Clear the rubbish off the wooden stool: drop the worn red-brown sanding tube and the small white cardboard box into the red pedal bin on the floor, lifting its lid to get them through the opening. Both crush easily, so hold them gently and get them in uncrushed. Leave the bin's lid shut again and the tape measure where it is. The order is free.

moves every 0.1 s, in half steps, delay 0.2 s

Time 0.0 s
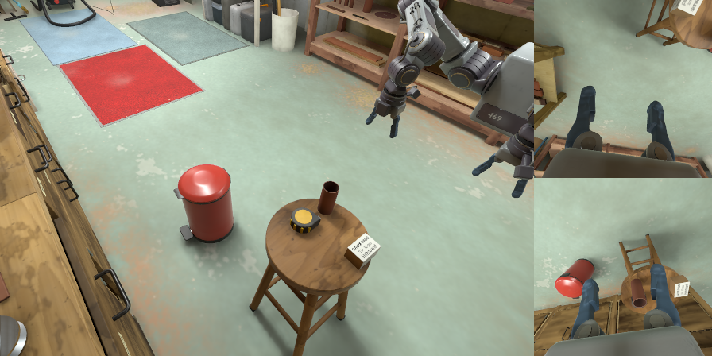C546 R592634430500600500565500424072e609561481 L637622364500600500435500576072e697547360

hold
B499499501
B498496502
B496493504
B494489507
B492485510
B490481512
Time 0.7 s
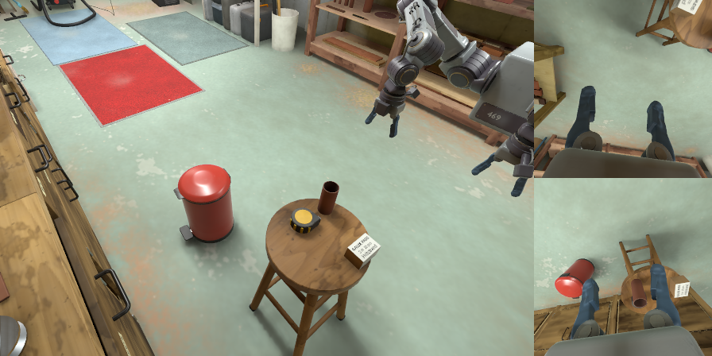C546 R591634431500600500566500425072e608561482 L637622365500600500434500575072e697547362

B489478514
B487475516
B485472519
B483468521
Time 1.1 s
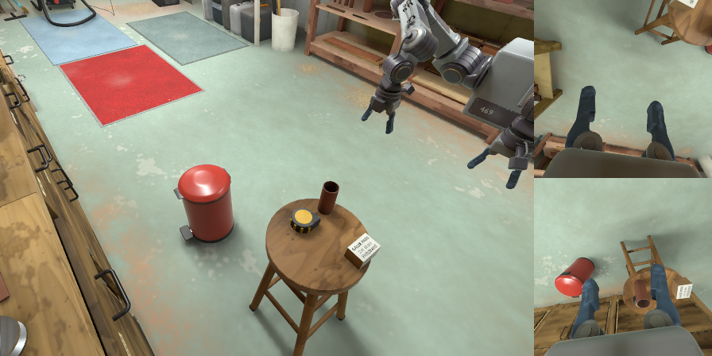C546 R590634435500600500568500427072e605561487 L637622370500600500432500573072e697547370

B481464522
B480461524
B478459527
B477456529
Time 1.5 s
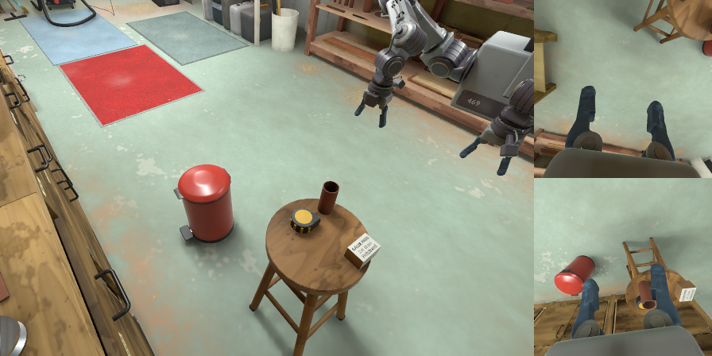C546 R585634444500600500573500431072e597561496 L637622382500600500427500569072e697547385

B476453530
B475450531
B473448533
B472446535
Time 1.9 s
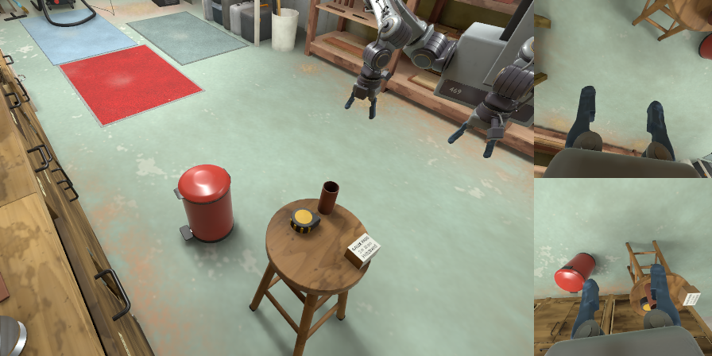C546 R579634455500600500578500438072e587561508 L636622398500600500422500562072e695547406

B471443536
B470441537
B470439539
B469438540
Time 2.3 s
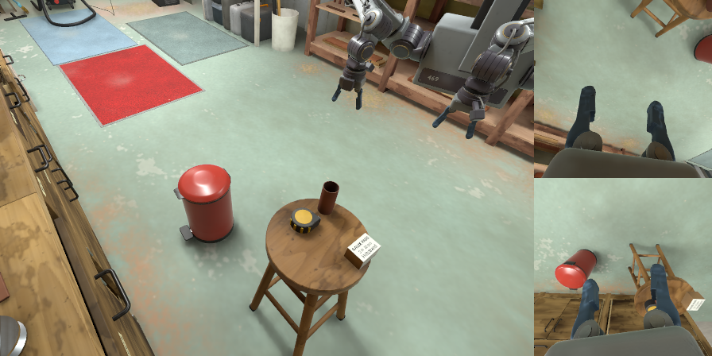C546 R570634467500600500584500446072e572561521 L633622417500600500416500554072e691547430

B468437540
B468436541
B467434542
B467433542
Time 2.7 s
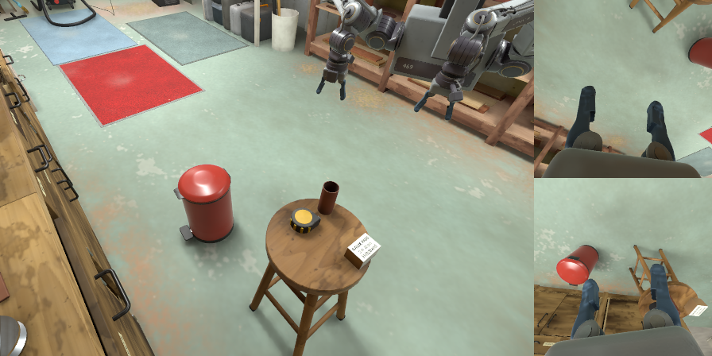C546 R558634480500600500590500457072e554561533 L627622438500600500410500543072e683547458

B466433542
B466433543
B466432543
B467432543
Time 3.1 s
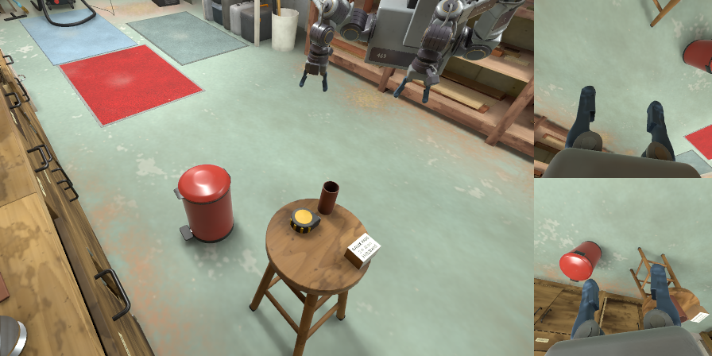C546 R544634493500600500595500469072e533561545 L617622459500600500405500531072e670547487

B467433543
B467433543
B466434542
B467435541
